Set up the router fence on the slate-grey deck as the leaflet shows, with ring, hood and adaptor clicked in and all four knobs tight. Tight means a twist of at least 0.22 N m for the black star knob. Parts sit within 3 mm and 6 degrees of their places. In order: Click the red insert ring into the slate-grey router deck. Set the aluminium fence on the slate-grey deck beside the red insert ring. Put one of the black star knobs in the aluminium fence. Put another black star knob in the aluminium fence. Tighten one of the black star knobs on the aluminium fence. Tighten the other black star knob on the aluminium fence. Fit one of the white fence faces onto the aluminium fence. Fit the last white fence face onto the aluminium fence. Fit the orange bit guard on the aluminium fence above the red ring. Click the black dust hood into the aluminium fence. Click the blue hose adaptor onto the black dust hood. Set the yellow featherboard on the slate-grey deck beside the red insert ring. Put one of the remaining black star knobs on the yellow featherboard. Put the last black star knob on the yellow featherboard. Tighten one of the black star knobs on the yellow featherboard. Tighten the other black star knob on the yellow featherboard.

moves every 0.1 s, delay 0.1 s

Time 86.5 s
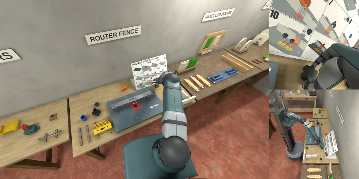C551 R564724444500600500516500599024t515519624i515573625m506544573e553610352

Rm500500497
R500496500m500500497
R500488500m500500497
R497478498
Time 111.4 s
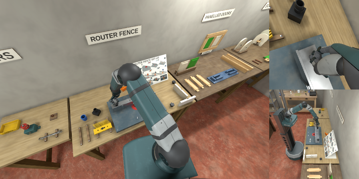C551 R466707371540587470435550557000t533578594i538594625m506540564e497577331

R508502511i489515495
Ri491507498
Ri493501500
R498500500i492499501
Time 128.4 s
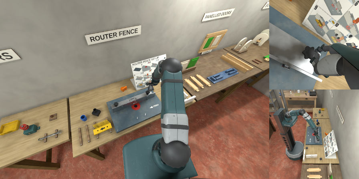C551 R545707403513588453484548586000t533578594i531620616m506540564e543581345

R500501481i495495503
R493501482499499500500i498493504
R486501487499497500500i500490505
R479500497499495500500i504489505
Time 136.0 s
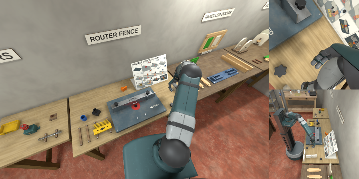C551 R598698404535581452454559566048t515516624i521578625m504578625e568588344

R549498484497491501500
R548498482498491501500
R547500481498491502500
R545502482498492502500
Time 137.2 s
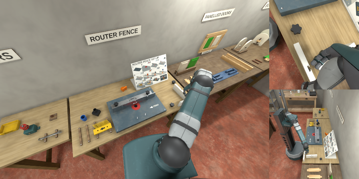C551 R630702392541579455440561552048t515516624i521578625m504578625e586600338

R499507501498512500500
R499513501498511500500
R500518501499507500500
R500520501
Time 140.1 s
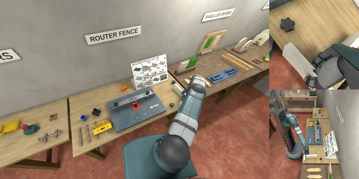C551 R630718392533578447450562560016t516531623i521562624m504561624e587618339

hold
R500495500
R500487500t500510498i499492498m501493498
R499475500t500511497
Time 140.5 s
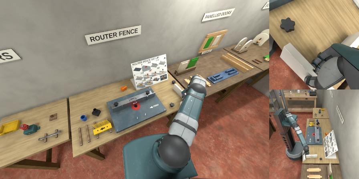C551 R630717392533578447450562560015t516530623i521561624m504559624e587617339

R496463500
R486458498501502499500
R471463495502504498500
R458472491504505497500
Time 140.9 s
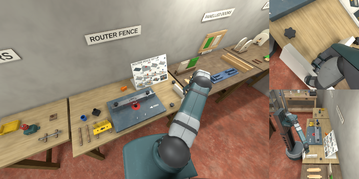C551 R626702392533578447451562562014t516530623i521560625m505558625e585603339

R451481489505506497500t500512497i500492498m500492497
R448486489505506497500
R447488489505506498500
R447488489505506498500
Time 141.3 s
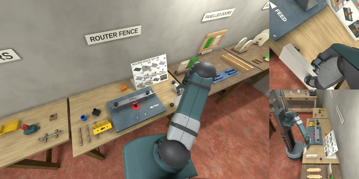C551 R606695388532581451459559570014t516530624i521559625m504558625e576579336

R448487489505505499500
R448487489505504499500
R448488489505504500500
R447488489506504500500
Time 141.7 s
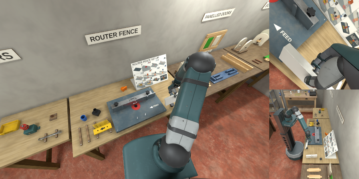C551 R584690383531584455465554577014t516530624i521559625m504558625e564565332

R447489489506503500500
R447490489506502501500
R447491489506502502500
R447492489506502502500
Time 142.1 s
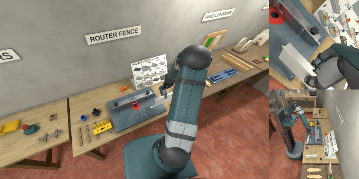C551 R563685378529588462468546583014t516530624i521559625m504558625e552555326

R446493489506501503500
R446494489506501503500
R446496489506500504500
R445497489506500504500
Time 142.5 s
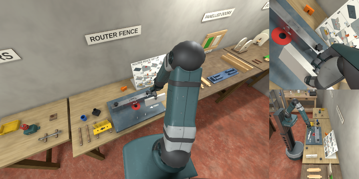C551 R541683374524592470468537587014t516530624i521559625m504558625e542549320

R445498489506499505500
R445499488505499506500
R445499488505499506500
R445499489505499507500
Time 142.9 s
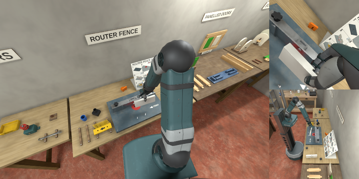C551 R519683369518596478464527589014t516530624i521559625m504558625e532546316

R445500489504499507500
R445500489504499508500
R444500488503499508500
R445502489503499509500
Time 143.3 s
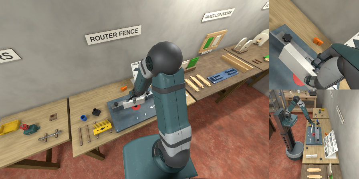C551 R497683365508598484461518590014t516530624i521559625m504558625e523546313

R446505491502499509500
R457511495502500507500
R473517501501500504500
R488516504
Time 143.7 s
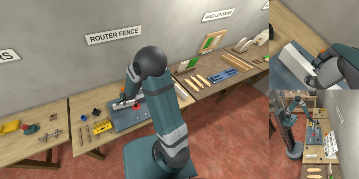C551 R478686362498599487458511590014t516530624i521559625m504558625e514549313

R496509503
hold
hold
hold
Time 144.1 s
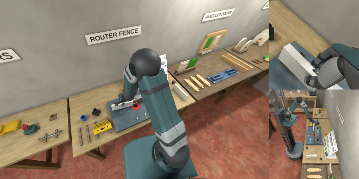C551 R476689363497599487458511590014t516530624i521559625m504558625e510553317

R498501503499497498500
R496503506499494495500
R495504507499492495500
R495504507499493495500
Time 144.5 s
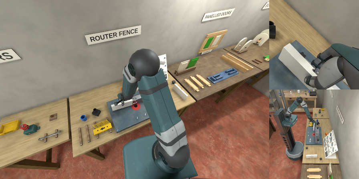C551 R475690364502599486454513588014t516530624i521559625m504558625e510554317

R497502504499496497500
hold
hold
R500499503
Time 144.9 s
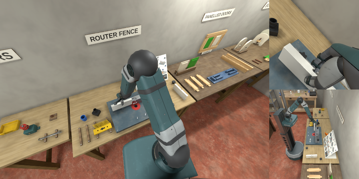C551 R474691366507599485450516585014t516530624i521559625m504558625e509555318

R499500506
R499503505
R499505502
R500506500
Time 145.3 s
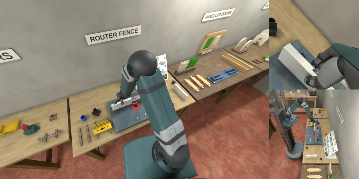C551 R474692367507599486450516585013t516530624i521559625m504558625e508556319

R500506500
hold
R501501500
hold
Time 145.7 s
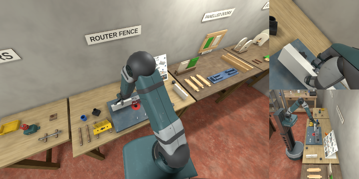C551 R474694367507599486450516585013t516530624i521559625m504558625e508558321

hold
R500506500
R500513500
R500517500
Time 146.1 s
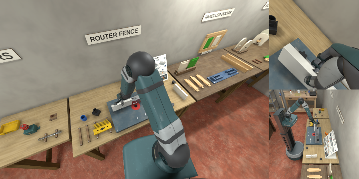C551 R474696367507599486450516585013t516530624i521559625m504558625e507558321

R500515501
R500509501
R499503502t501510497i500495498m500494497
R499500503t500503499i500499499m500498499
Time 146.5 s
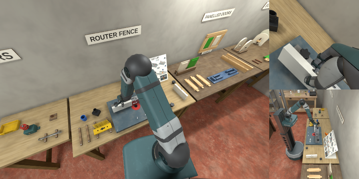C551 R474701367507599485450516585013t516530624i521559625m504557625e505563324

R499499504t500499500i500501500m500501500
R499499504t500498500i500504501m500504501
R498499504t500501500i500502501m500503501
Rt500501499i500504500m500504500
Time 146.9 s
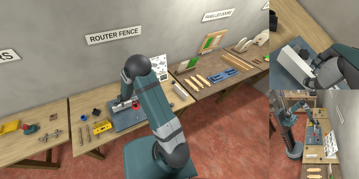C551 R473701369507599486450516585020t516524625i521560625m504559625e505563325

R499500503t500500499i500506500m500508500
R499505503i500506500
R499510502t499501499
R500513501t499503500i500502500m500502500
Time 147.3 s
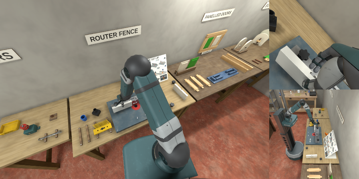C551 R473703370507599486450516585031t516521624i521566625m504566625e505564326

R500513500m500501500
R500513500t499504500
R500512500t499504500
R500508500t500504499
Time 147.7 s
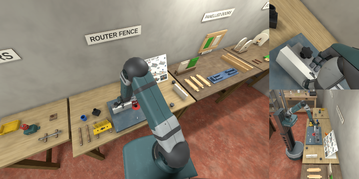C551 R473708369507599486450516585032t515521625i521568625m504568625e503569328

Rt500505499
hold
hold
R500493500t500503500i500502500m500502500
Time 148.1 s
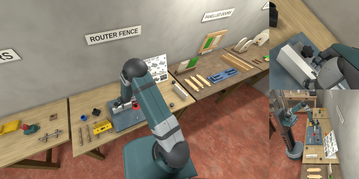C551 R473710369507599486450516585031t515522624i521568625m504568625e502570329

R501484499
R501471499t500502500
R500464502499501500500t500496500i500507500m500507500
R500462512492508499500t500491500i500509500m500509500
